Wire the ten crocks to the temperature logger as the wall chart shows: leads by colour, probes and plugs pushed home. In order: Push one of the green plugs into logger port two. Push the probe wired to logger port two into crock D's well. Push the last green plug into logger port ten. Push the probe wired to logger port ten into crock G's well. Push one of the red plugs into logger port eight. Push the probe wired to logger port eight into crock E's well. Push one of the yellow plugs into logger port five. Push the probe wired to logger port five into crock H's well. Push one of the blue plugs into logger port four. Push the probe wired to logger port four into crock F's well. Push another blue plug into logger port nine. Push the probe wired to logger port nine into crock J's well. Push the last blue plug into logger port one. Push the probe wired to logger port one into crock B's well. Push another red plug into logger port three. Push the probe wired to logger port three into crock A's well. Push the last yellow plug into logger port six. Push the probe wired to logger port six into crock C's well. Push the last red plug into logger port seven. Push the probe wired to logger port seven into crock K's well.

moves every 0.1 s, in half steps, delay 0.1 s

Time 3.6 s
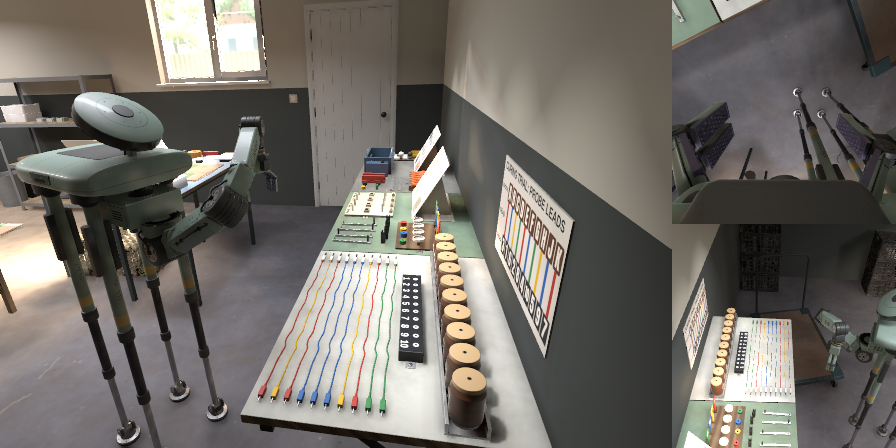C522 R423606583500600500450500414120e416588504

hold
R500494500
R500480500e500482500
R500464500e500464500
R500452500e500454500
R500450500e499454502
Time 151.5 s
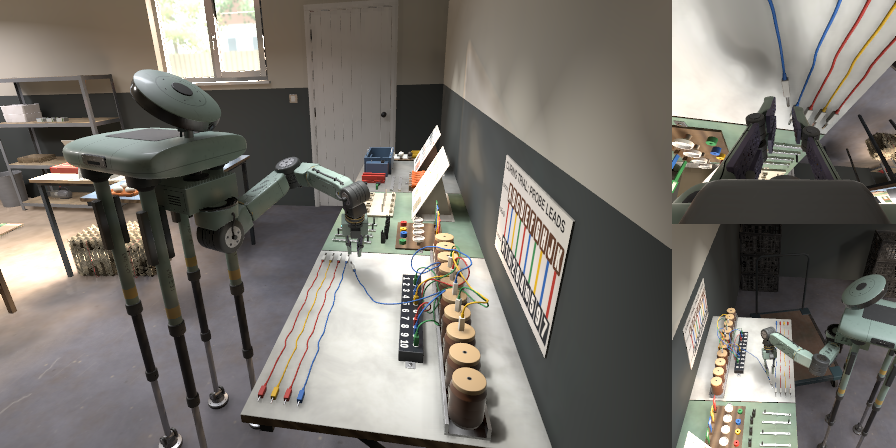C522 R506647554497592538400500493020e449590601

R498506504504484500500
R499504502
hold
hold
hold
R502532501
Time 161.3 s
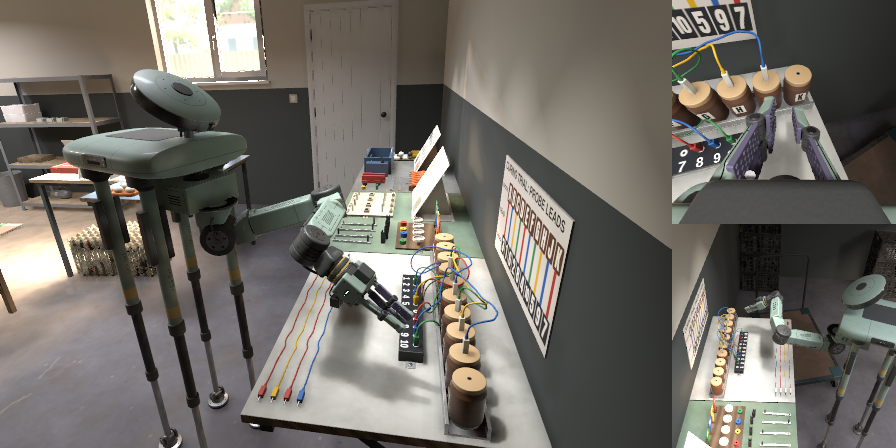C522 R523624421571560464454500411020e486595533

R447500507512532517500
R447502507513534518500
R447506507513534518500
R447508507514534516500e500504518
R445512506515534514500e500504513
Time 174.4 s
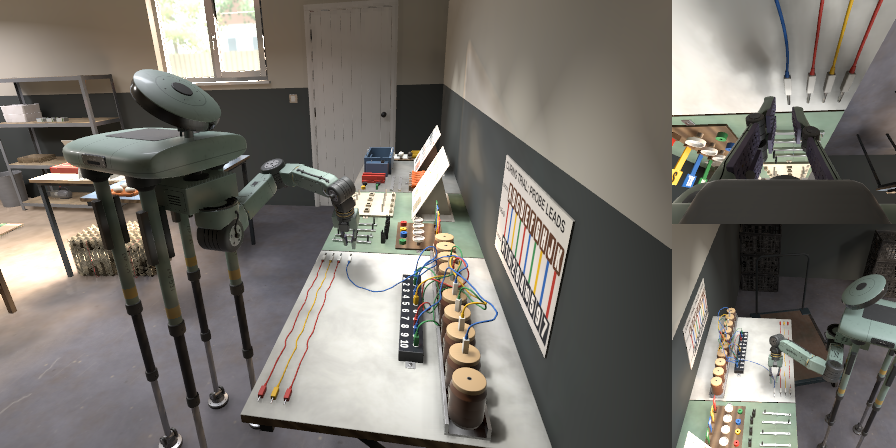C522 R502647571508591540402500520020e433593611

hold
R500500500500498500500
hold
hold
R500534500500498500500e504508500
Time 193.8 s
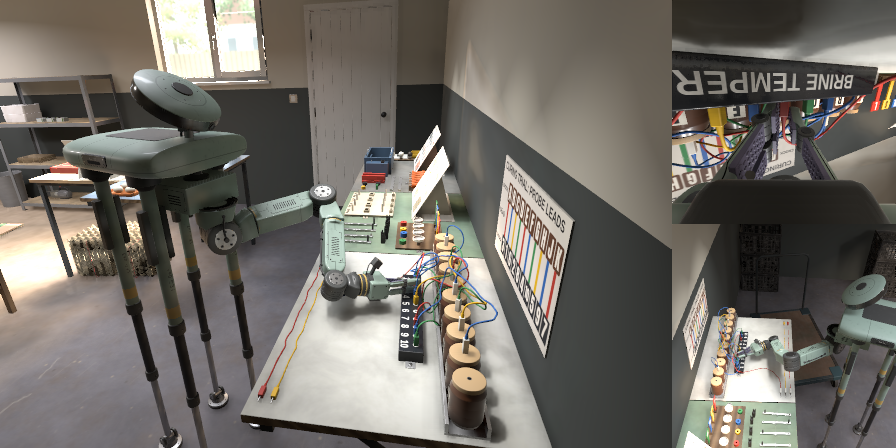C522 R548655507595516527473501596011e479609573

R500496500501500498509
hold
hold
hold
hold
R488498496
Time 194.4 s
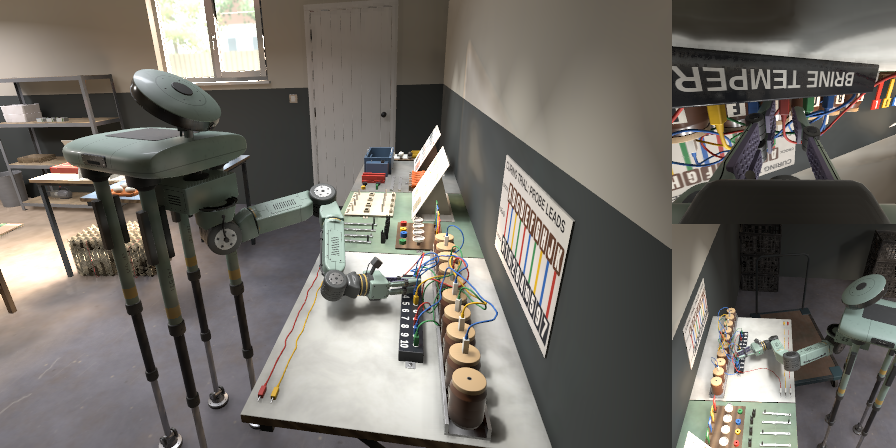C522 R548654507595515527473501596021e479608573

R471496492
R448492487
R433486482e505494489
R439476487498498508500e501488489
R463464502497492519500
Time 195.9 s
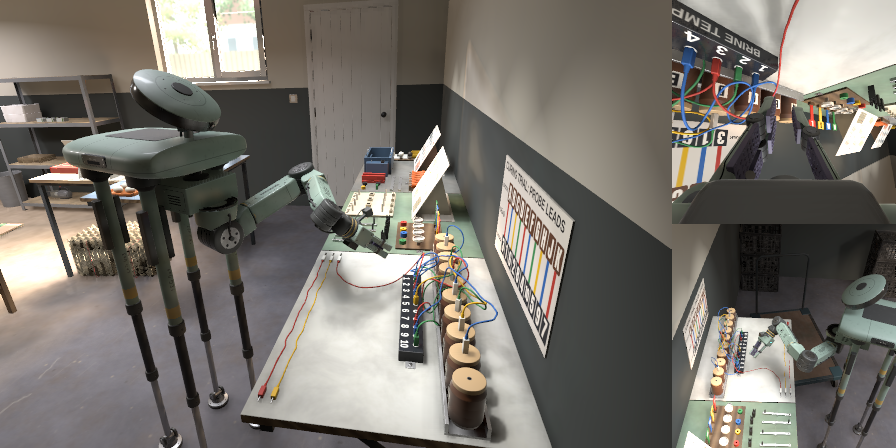C522 R526633529564565540446500584020e462593591

R460500583485474521500e441488546
R456506583484472519500e444504545
R452514581484470519500e435490541
R448518577485470517500e432488537
R443524572487468513500e439506537
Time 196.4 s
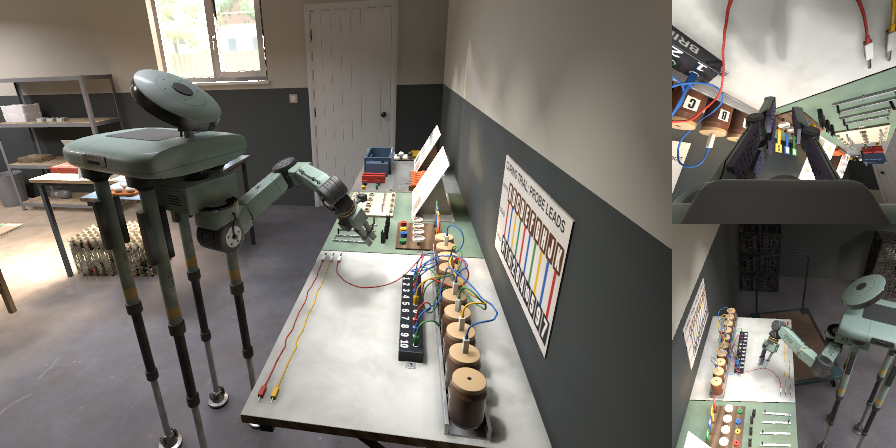C522 R515634551540582541428501569020e445590604

R443528568486466511500e446522536
R446532558487464509500e445508528
R446532549490464506500e445484517
R452532538493464505500e457486510
R457532528494464504500e473500509
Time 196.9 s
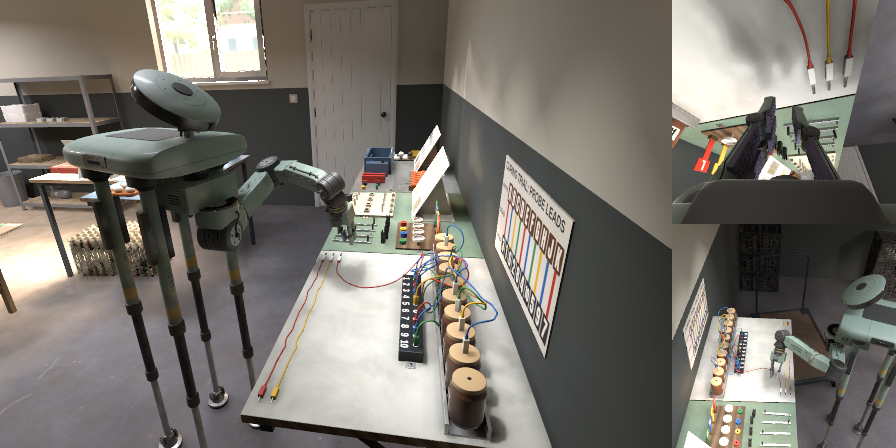C522 R499642568519590539410501543020e428590612

R467530517496468503500e488506505
R476522508499474502500
R487512503499482502500
R496504500
hold
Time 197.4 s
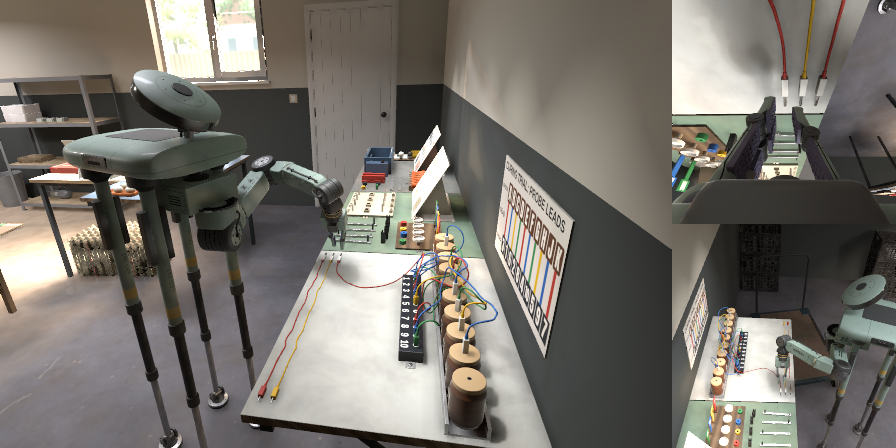C522 R491648572507591540402500518020e424591613

hold
R503534499500498500500
R503566499500494500500
R503570499e516526504
R500552500
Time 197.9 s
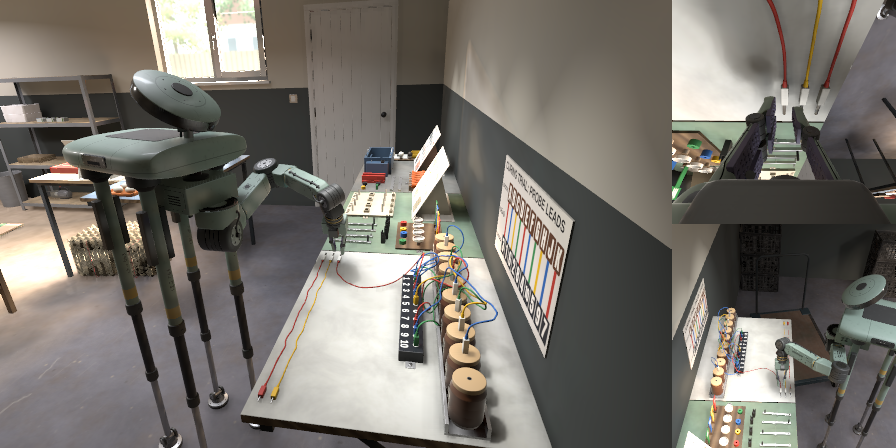C522 R491655572506592540401500515020e426594614

R498530499
R500516500
hold
R500502500
R500502500500500500480
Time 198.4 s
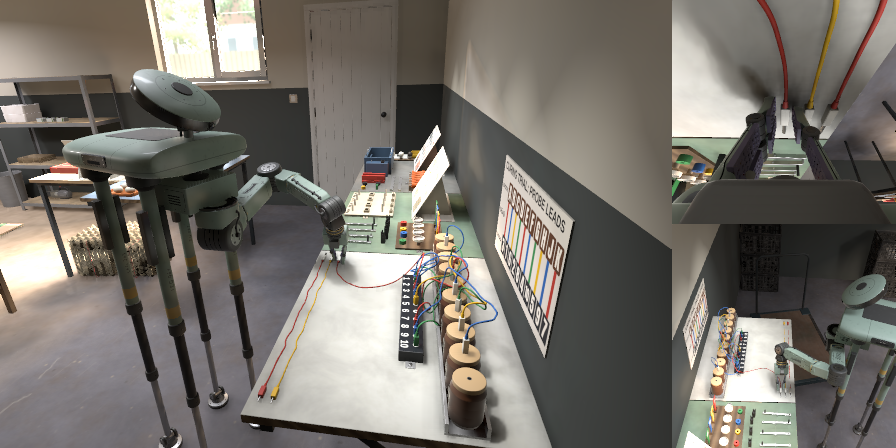C522 R491663572506592540401500514020e428597614

hold
hold
hold
hold
hold
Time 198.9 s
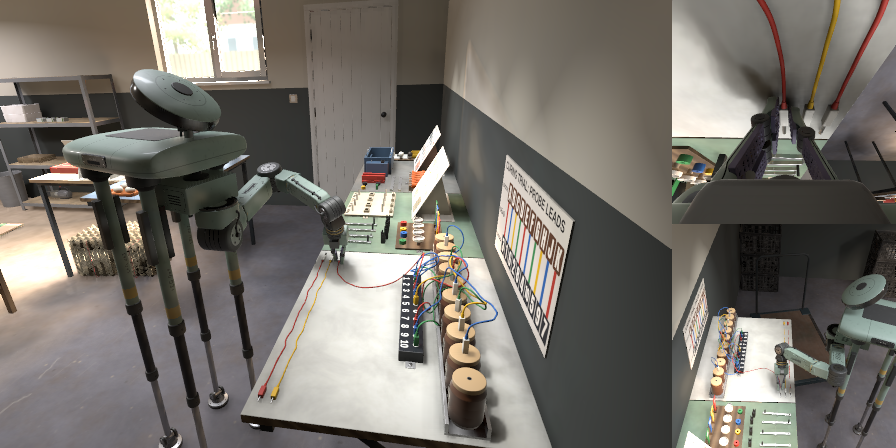C522 R492663572506591540401500514011e428597614

hold
hold
R507486499495494502500
R515468496488486501500
R524452496479478501500
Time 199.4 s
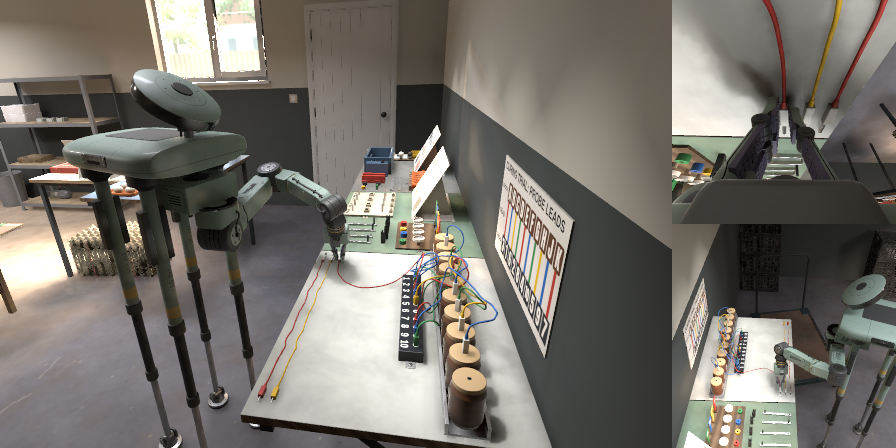C522 R493661572504593537401500511011e428597614

R529444496477474502500
R535440497475472501500e506494496
R538442499474472498500e507492495
R545440500475472496500e510492494
R547440501476472495500
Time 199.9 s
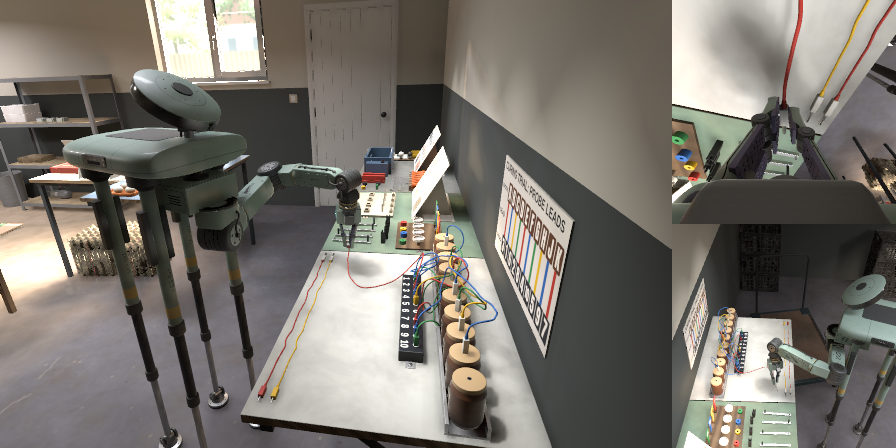C522 R502646571498599515401500486011e429596613

R549444500476474495500
R554444500475472492500
R555446501476472490500e518496491
R560444501476474490500e516492490
R562444502477474488500
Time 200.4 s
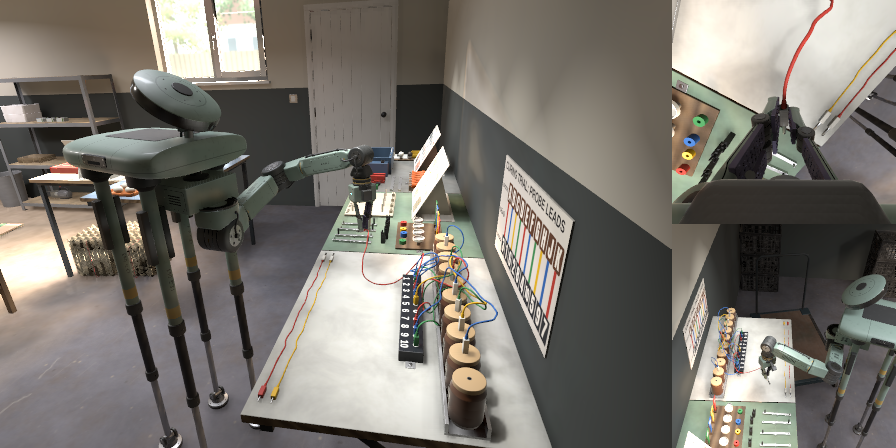C522 R518628572504599490409499459011e435595611

R563448500478474487500
R564450501477472484500
R566452502477474484500e519498489
R571450502478474482500e520494488
R572452498478474482500e520496488
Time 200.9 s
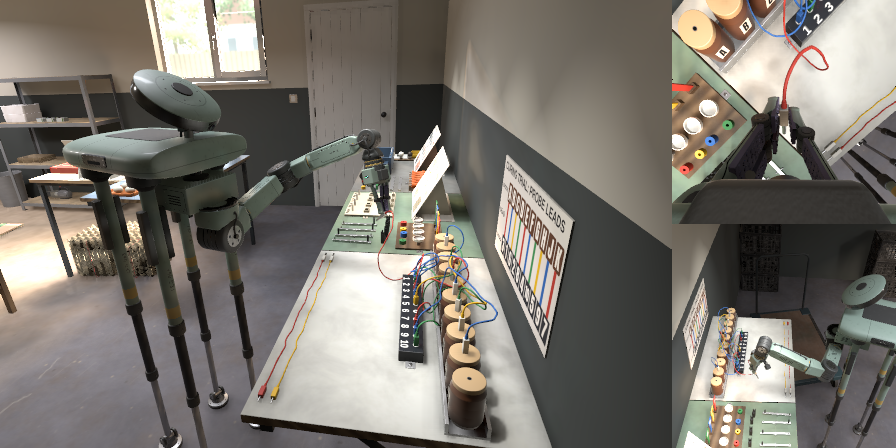C522 R534616572520594473420500440011e440595608

R571456497479472480500
R571458497481472479500
R573460497482474478500
R574464495483476476500
R572468494483476476500e512506495
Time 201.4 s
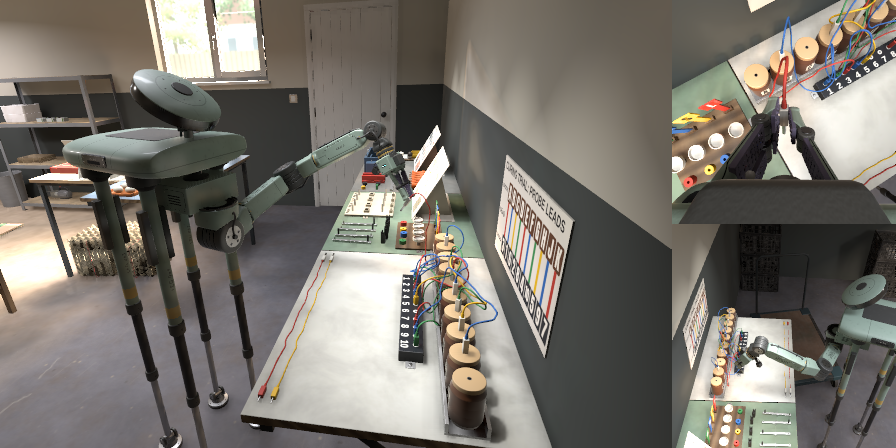C522 R553604572543583464437499422011e447595604

R572470494484474474500e511508496
R570478490485474472500e509512500
R568486489487474473500e504518502
R564496489488476471500e504526506
R559508489488476471500e495528511
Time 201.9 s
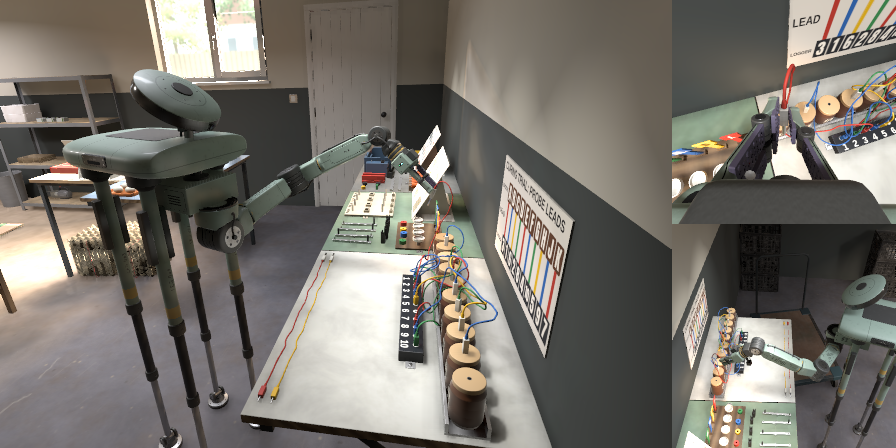C522 R573598570569564467457500410011e450597603

R547534488488476470500
R533562488490480470500
R517588488494486477500
R501598494496492485500e471558526
R494588495497496492500e480546517
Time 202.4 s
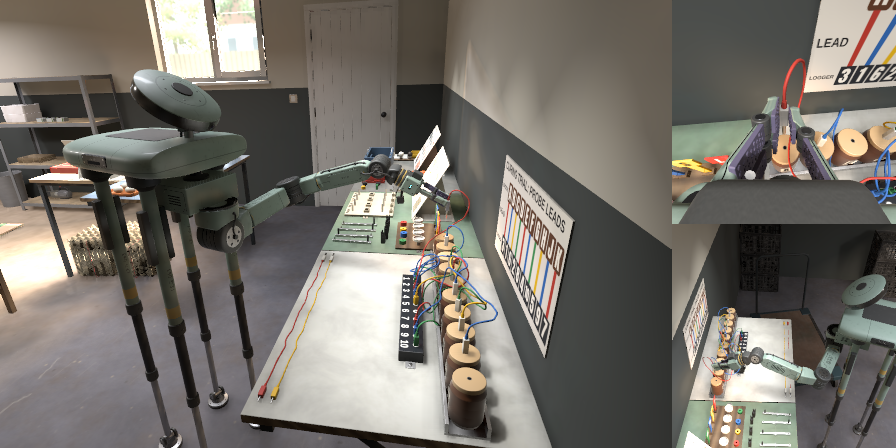C522 R582612567587544476474500403011e447609608

R496562496e492534507
R498534499e499518502
hold
R498500499
hold
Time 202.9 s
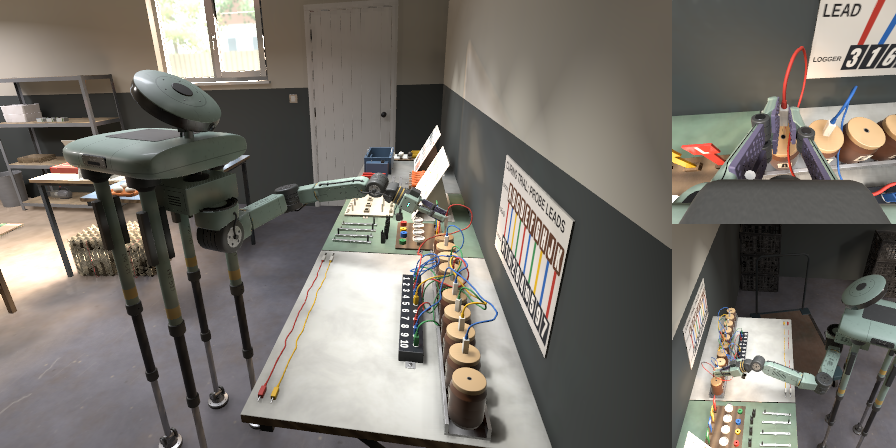C522 R581624567588541477475500403011e444617610

hold
R499508502499500497500
R499516502498500495500
R499522502
R500524500
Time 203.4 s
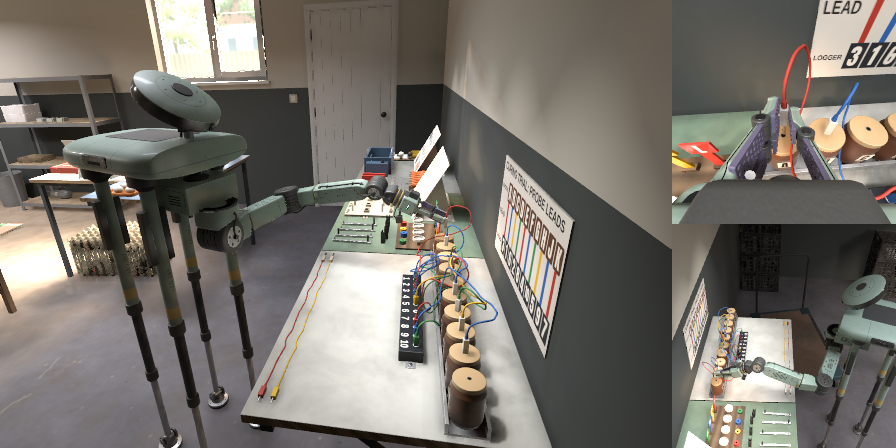C522 R581626567589539477475500403011e443619610

R500528500
R501534498e500512500
R502534501501500503500
R504532500502500505500
R503532499
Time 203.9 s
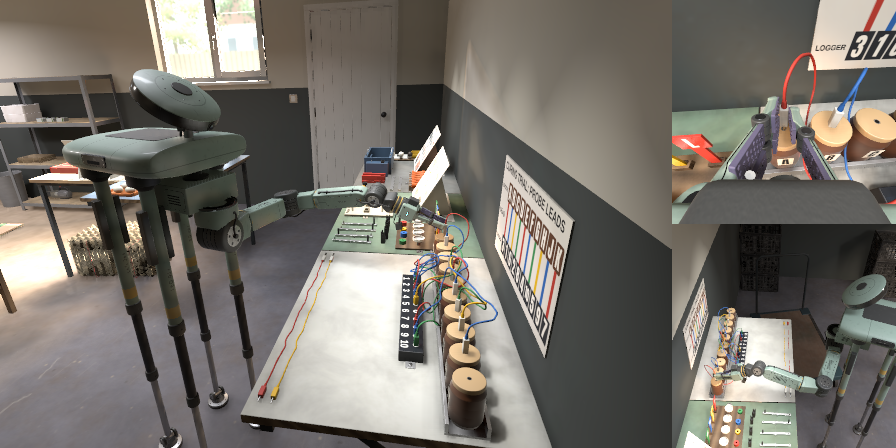C522 R581631567589538477475500403011e442623611

R502534496
R504526497
R503518499
R501508498499500502500
R500500500500500500500
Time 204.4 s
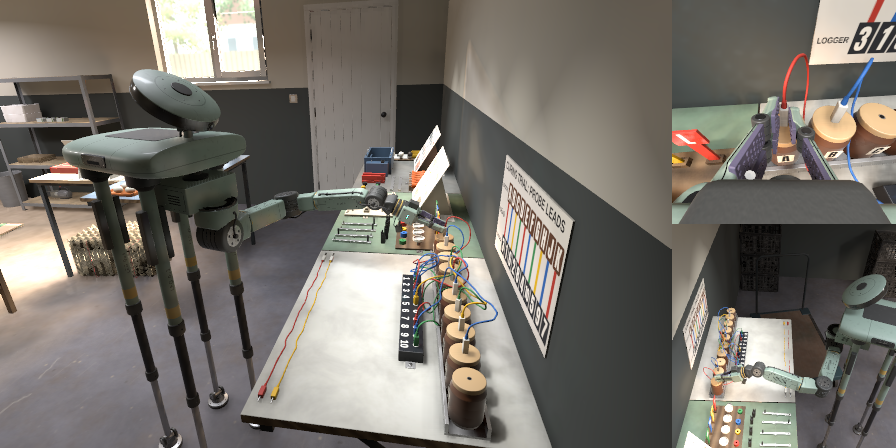C522 R581634567589539477475500403011e443624611

R500498500
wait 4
R498496499
hold
hold
R498496499498500499510
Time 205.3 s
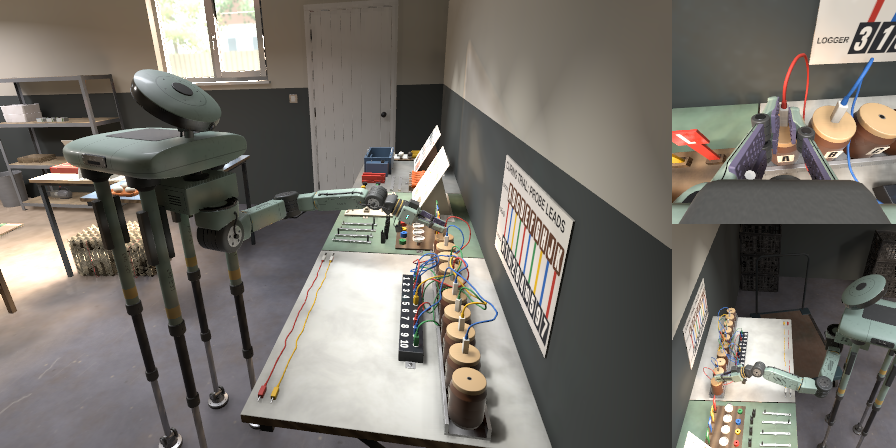C522 R581634567589539477475500403011e442624611

R498496499498500499509
hold
hold
R502504501
hold
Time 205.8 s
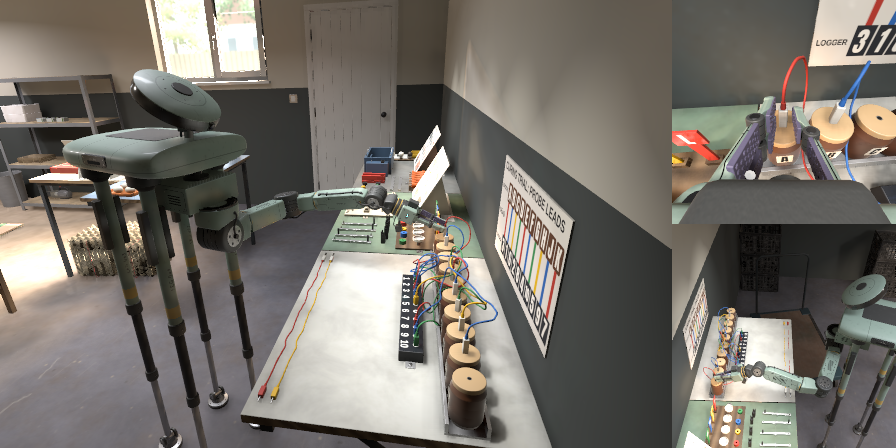C522 R581633567589539477475500403020e442624611

R490496502
R471488508
R451478513e458488521
R436470517e444480528
R431470512502506505500
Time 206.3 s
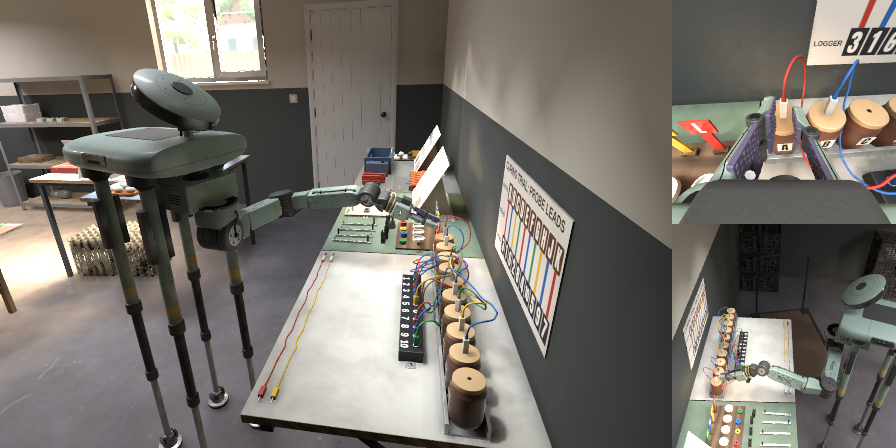C522 R572629569589538477475500403020e434622615

R433480500504518513500
R432480475507528517500
R427486450508534520500e481472506
R426488429510534521500e490468502
R426492416511532519500e501472498
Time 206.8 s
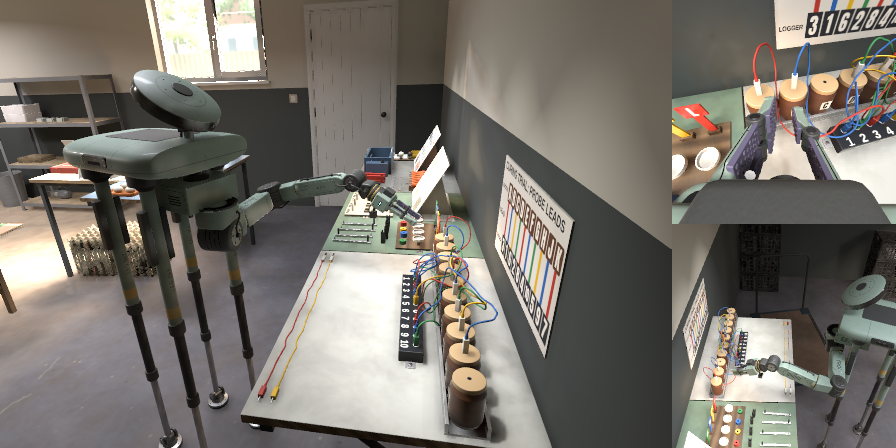C522 R555624563578551463456500410020e426617618

R428498408509528518500e506478496
R431496405510528516500e512472495
R432500403511526514500e518472491
R435500402509524513500e521468488
R435502402510524512500e525466486
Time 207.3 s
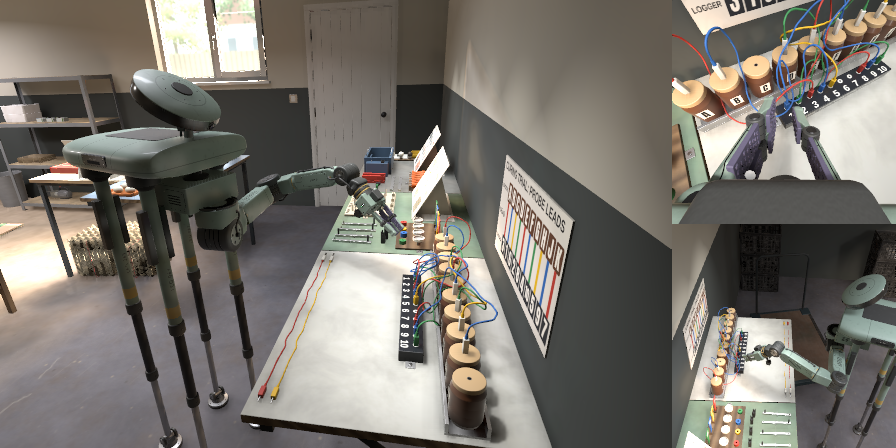C522 R536624538559565452436501423020e427609617

R436502405510522512500e529466483
R436504405510522512500e535468480
R438506406511522510500e539468477
R436508405511522510500e544466471
R436508405511520510500e545464469
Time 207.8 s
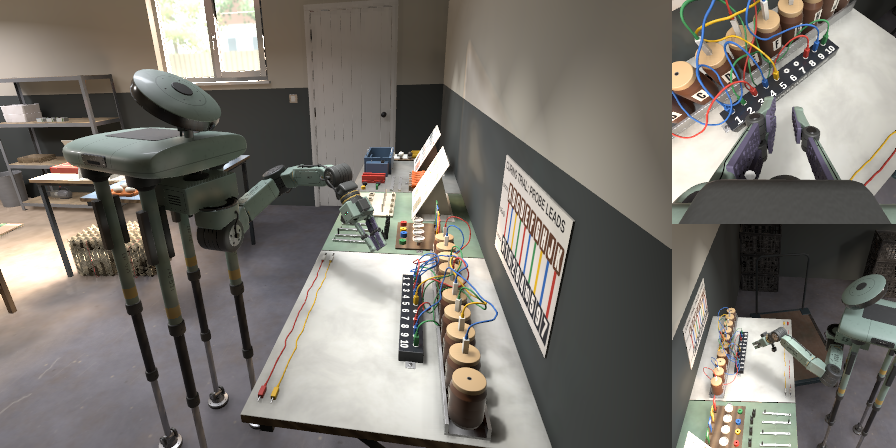C522 R519625512542575448422501438020e435600612

R439508409510520507500e546464463
R437510408510520507500e548462457
R436512405510520507500e555464449
R437512408511520505500e566484444
R436514410513520506500e574496437
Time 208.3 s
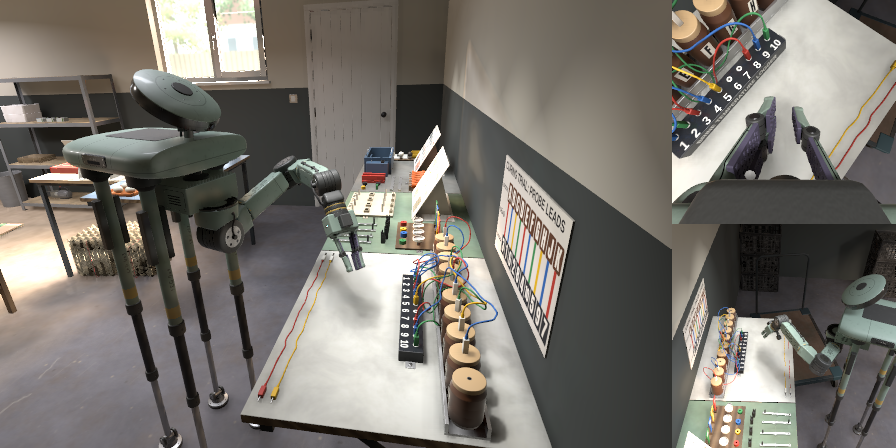C522 R502627487527582450412500453020e448589601

R437514408513520506500e574494428
R438516406511520505500e578502416
R437518408512520504500e574506410
R436520410513520505500e575514399
R439520413513520505500e563506393
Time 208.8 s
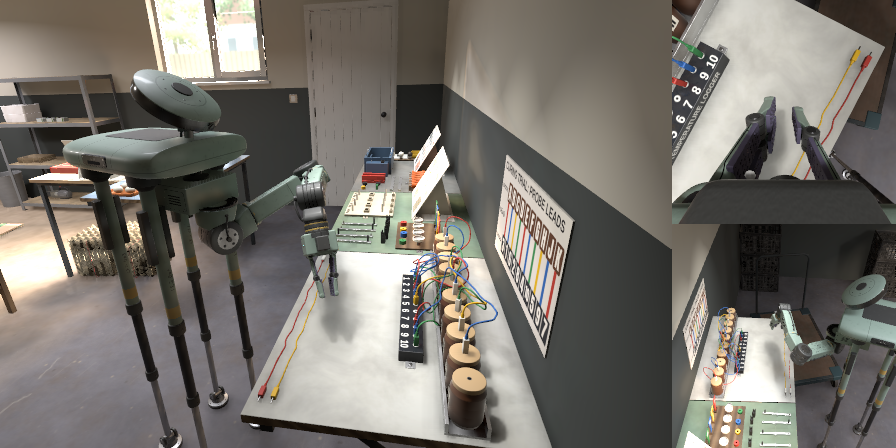C522 R483633459513590458404501472020e473589575

R438522410513522505500e549490386
R437526408514524503500e545502375
R439528409515524501500e542520371
R441532412515524501500e527514370
R444536416518528500500e514504370
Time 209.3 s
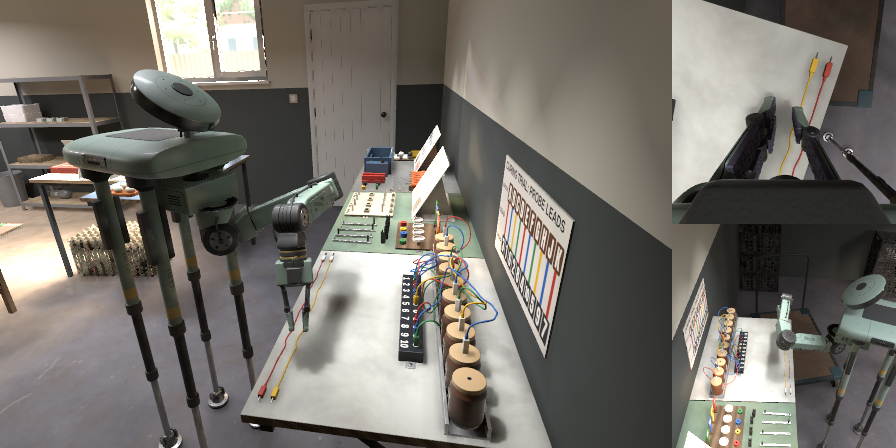C522 R468639437503595468400500491020e483590548

R449542418521530499500e503504369
R461542431518528500500e496508388
R478534455514522498500
R493520479508514497500
R497508492
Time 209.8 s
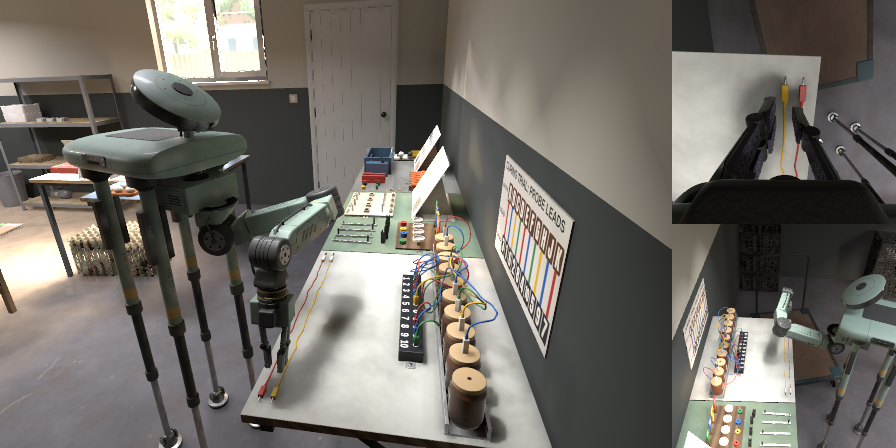C522 R458649419498599485401500515020e484592517

hold
hold
R503532499
R502564496
R501568498e508530497
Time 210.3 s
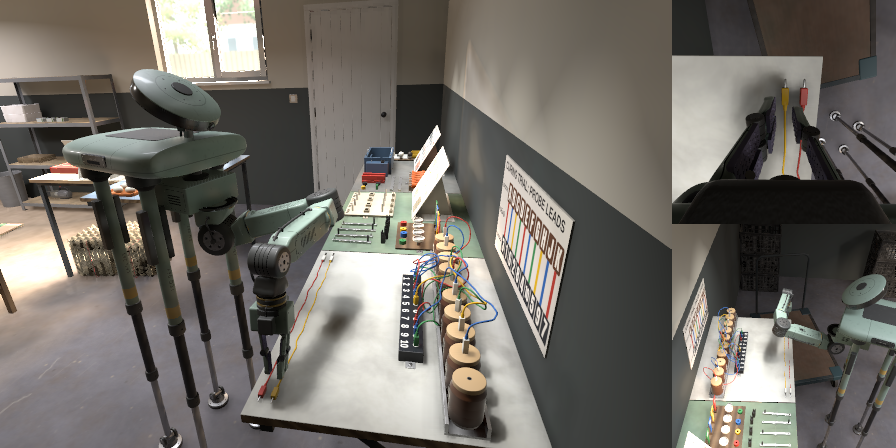C522 R458654419498599485401500516020e485594515

R500550500e504518500
R499530502e504512502
R500516500e502508501
R501506498e500502500
hold
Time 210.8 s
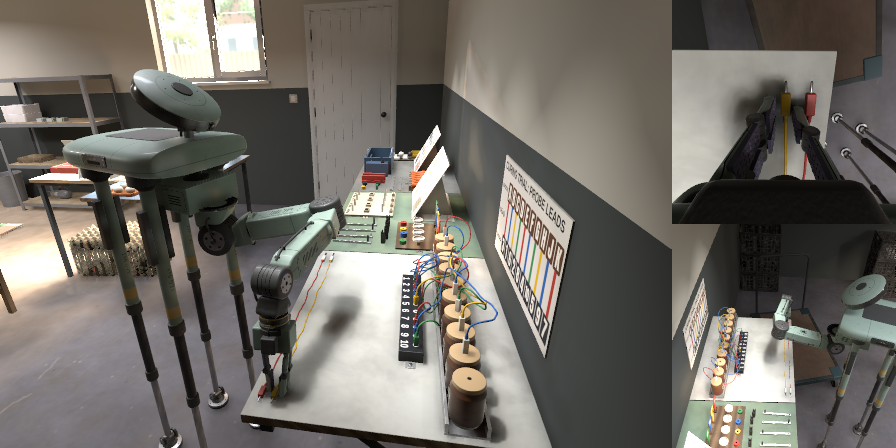C522 R458664418498599485401500516020e486599514

hold
R500500500500500500480
hold
hold
hold
hold
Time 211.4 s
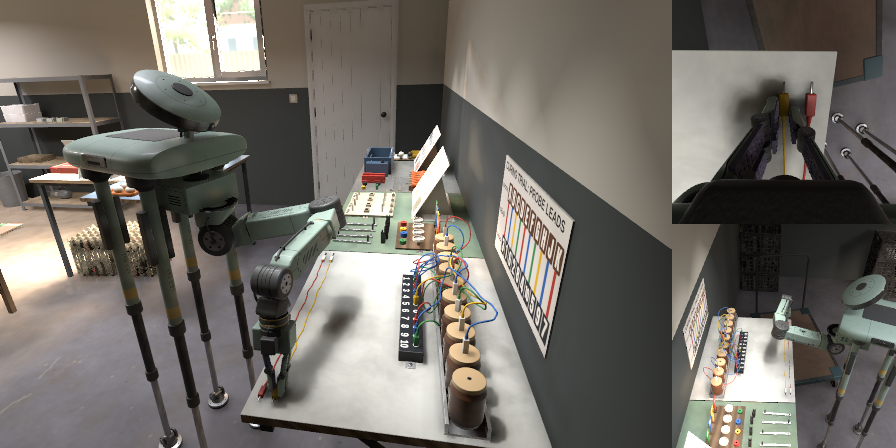C522 R458664418498599485401500516012e486599514

hold
hold
hold
hold
hold
R502482501500510500500
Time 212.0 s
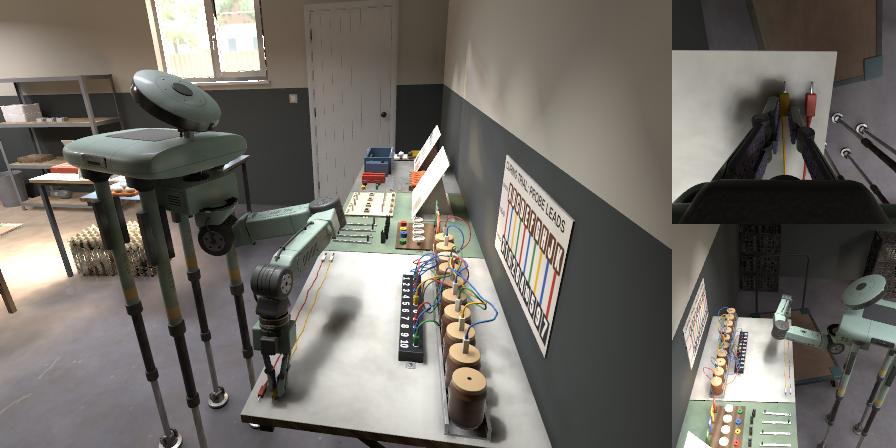C522 R458664418498599485401500516011e486599514

R507462504502522501500
R513446505503530499500
R519438507505536498500e495478502
R522434509506536496500e494474499
R526434511506538496500e493476496
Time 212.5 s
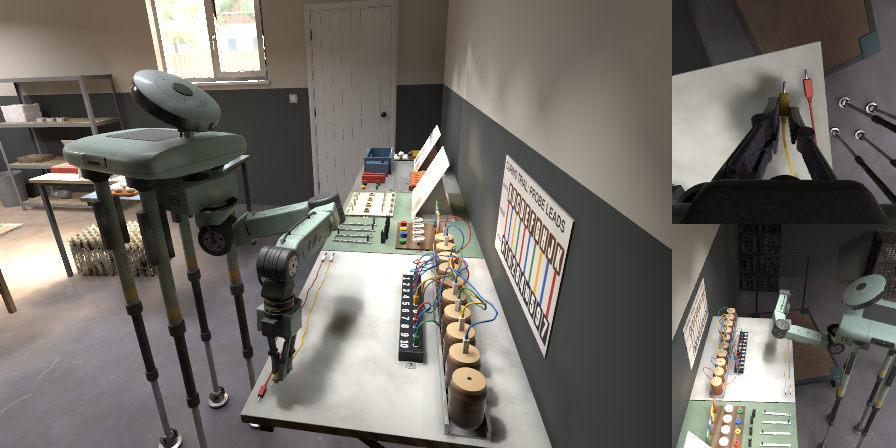C522 R461652420495599488408500540011e485596515

R531436513509538496500e491476496
R537440516510536494500e490476493
R540440518511536492500e490474497
R546442521512536490500e489472495
R548446524511536488500e490474497
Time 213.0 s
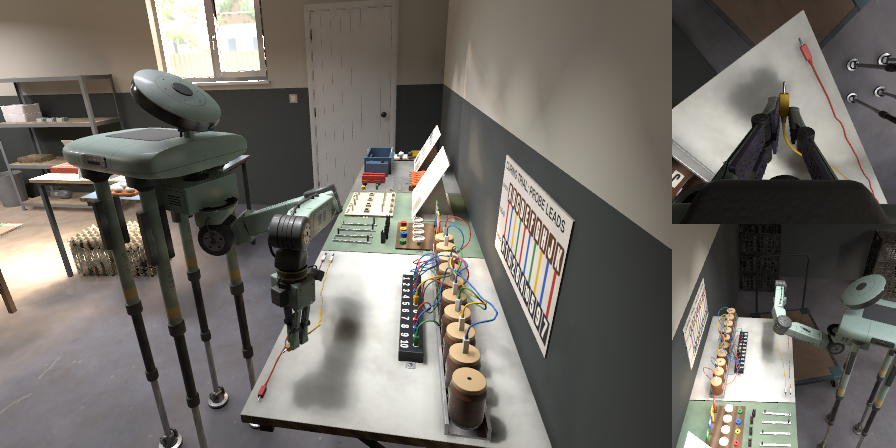C522 R471635424498600497427500569011e483590514

R554450527512536486500e489472504
R556454531513534484500
R560454532512532481500
R561460535511530479500
R564464537512530477500e491470527
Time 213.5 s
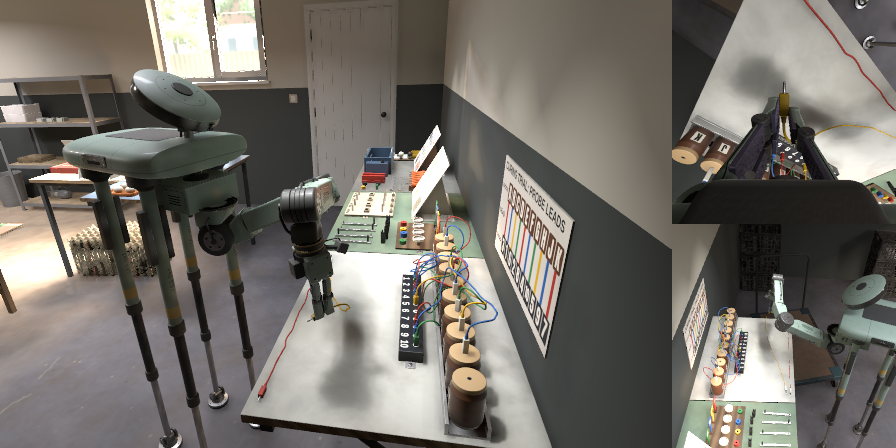C522 R486621432513599507453500588011e481583516

R565468540511528474500
R566470542509526473500
R569476546508526471500
R569480546506524470500e493482555
R566486547506522470500e497492559
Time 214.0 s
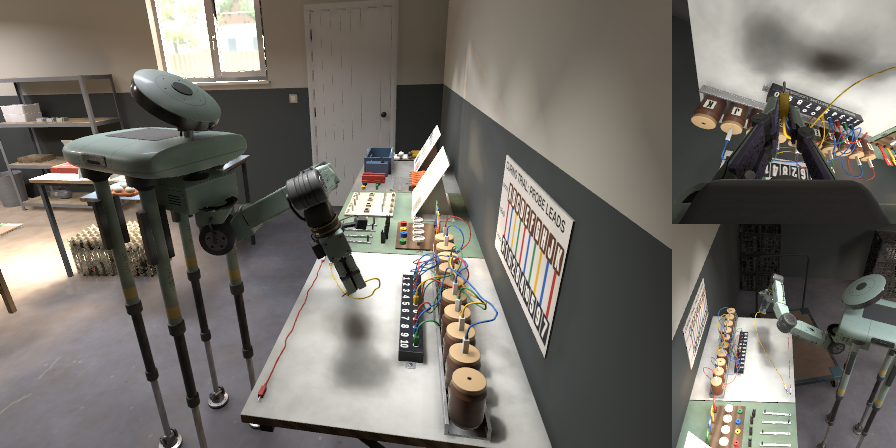C522 R504614444539592509478500597011e479577526

R565490548505520467500e508514560
R564496550504518466500e507520566
R563502552503516463500e502516572
R562506551503516463500e505532574
R558512549500514464500e506542572
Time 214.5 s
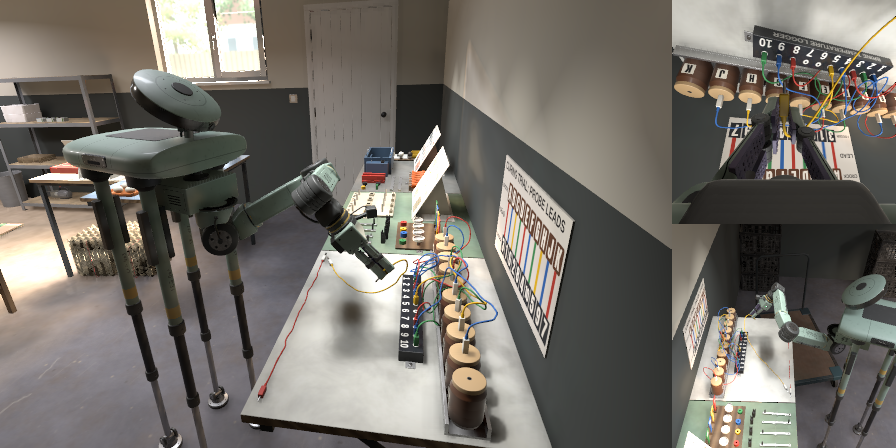C522 R523612459569572502497500600011e480581547

R555520550498512463500
R551524550499510462500
R548532551499510462500
R544540547498508463500
R540552545497506462500
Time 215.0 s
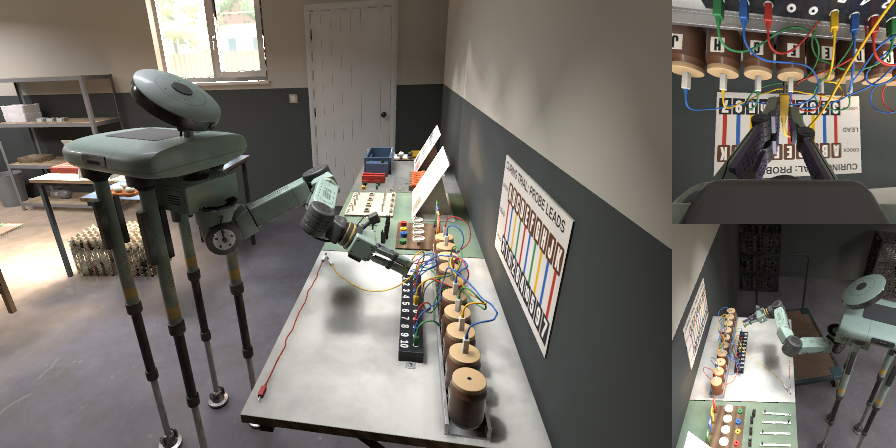C522 R536619472588547495506500600011e478588563

R533564541497506462500
R525584535497504465500
R516592526496502471500
R508582515498500481500
R502560505500500491500
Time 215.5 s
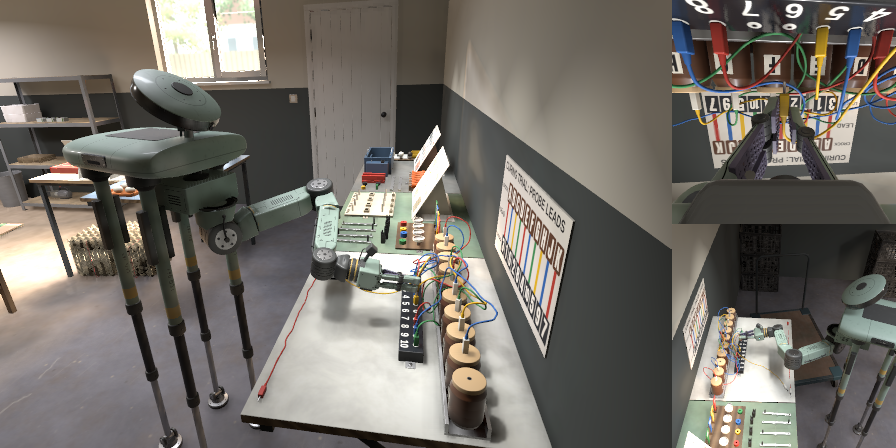C522 R543640481598518491509500600011e478603574

R500530500
R500512500
hold
hold
R501516503498500499500e501504498
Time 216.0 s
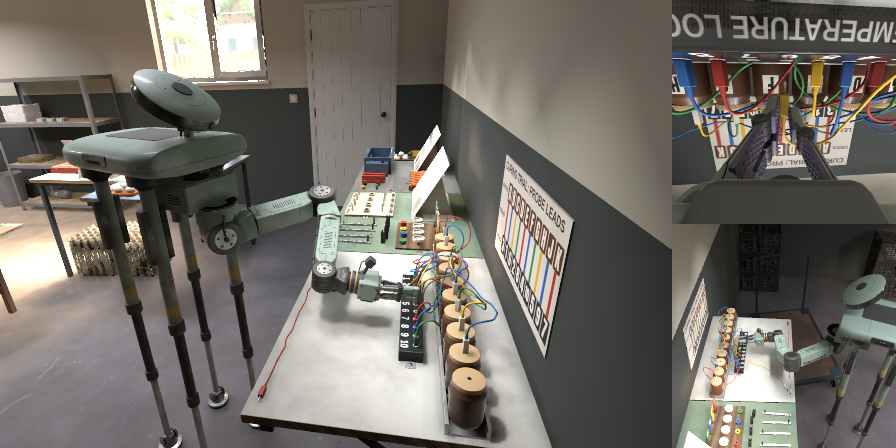C522 R543645481598516491509500600011e479609573

R500532504496500498500
R500532504
R501522503
R500520500499500502500
R500522500500500504500
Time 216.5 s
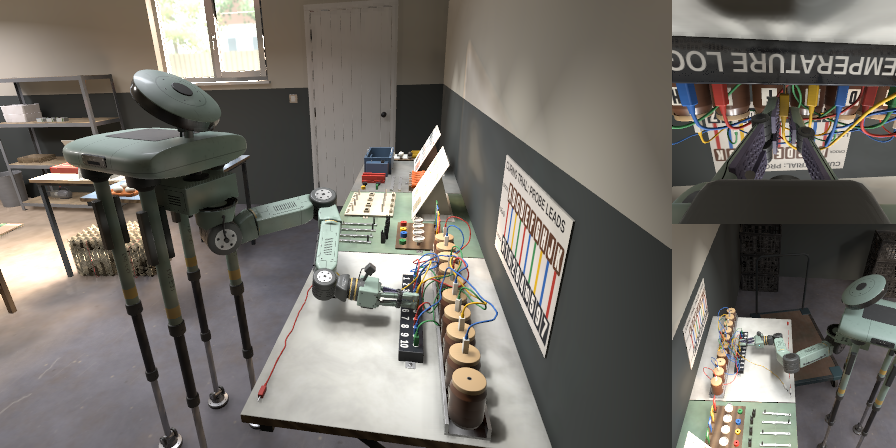C522 R543651482598515490510502600011e479612573

R502528501
R502526501500500504500
R502526501
R502518501
R502506501502500501500
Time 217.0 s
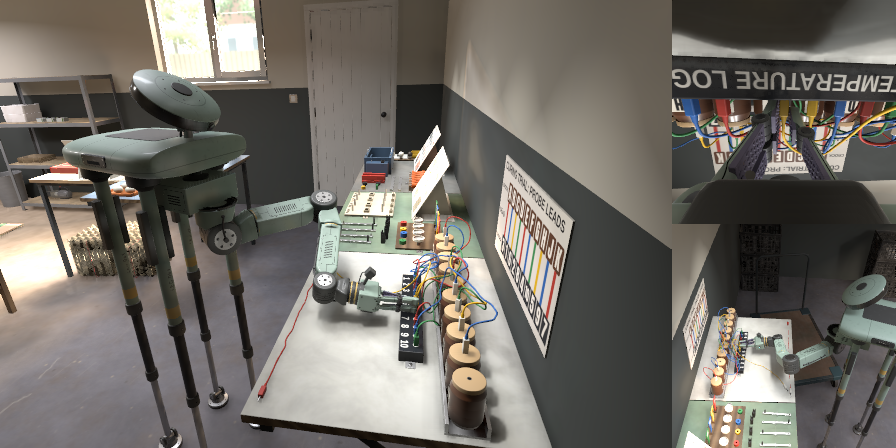C522 R543654482598515490510503599011e480614573

R502496501
R500494500500500500500
hold
hold
R500494500501498498510
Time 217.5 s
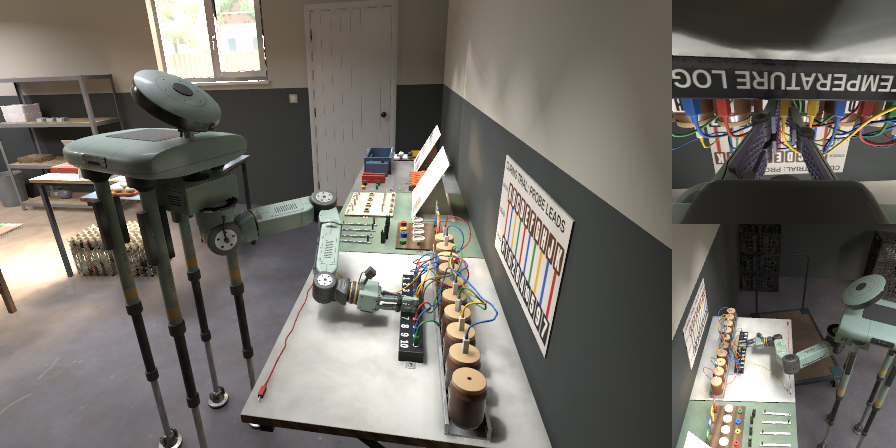C522 R543654482598516490510502599011e480614573

R500494500501500498509
R499498502
R499502502500500500500
R497502501
R479498501
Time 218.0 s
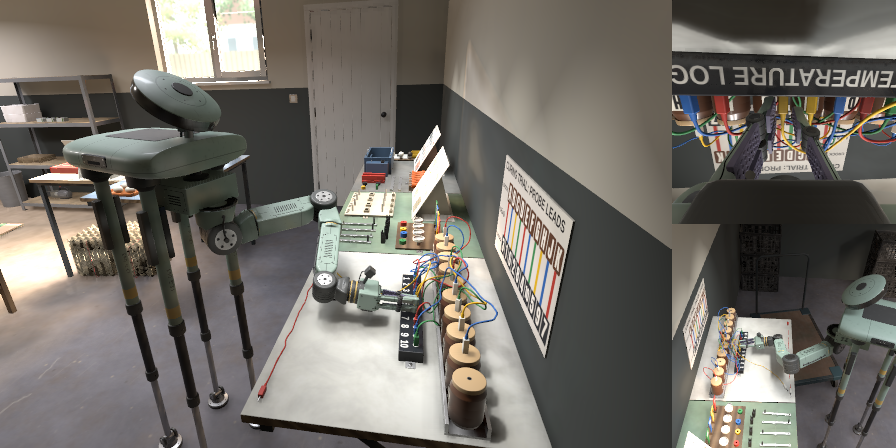C522 R543654482598515490510502600020e480614573

R457494505
R438488507
R430482510500498500500
R448474514504492511500
R476464521506486523500
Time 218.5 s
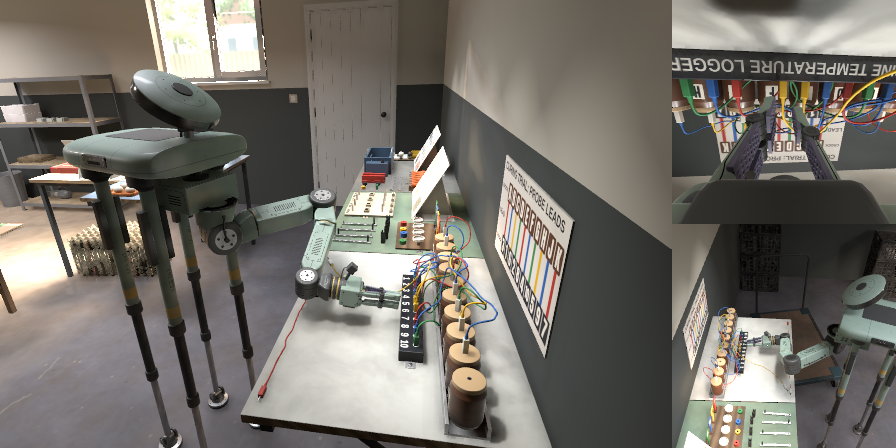C522 R529651484598516491509502600020e479613574

R491458531504480529500
R495460542501480530500
R494460555500478531500
R494462562498478530500
R491466567496476530500e474468529
